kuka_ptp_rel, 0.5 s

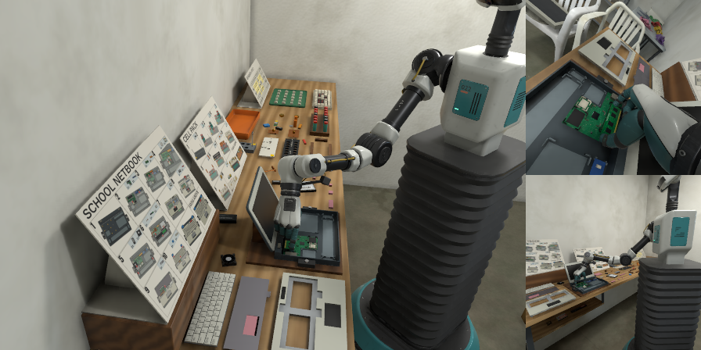R joints 39 1 63 28 -76 -45, 610 -161 32, -2 3 -100, 71 70 0, 43, tips 14 7 124, 14 84 125, 6 45 63, -10 42 56, -22 41 51. Torso joints 379. Base. Camera 1289 524 810, -54 -67 -50, -79 61 3

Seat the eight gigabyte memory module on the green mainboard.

PTP_REL {A1 0.06, A2 0.01, A3 -0.07, A4 0.01, A5 0.00, A6 -0.01}
GRIP(47.7)
SET_thumb({thumb_x -0.5, thumb_y -16.9, thumb_z 0.3})
SET_index({index_x -1.3, index_y 15.4, index_z 0.0})
SET_ring({ring_x 0.5, ring_y 0.6, ring_z -0.5})
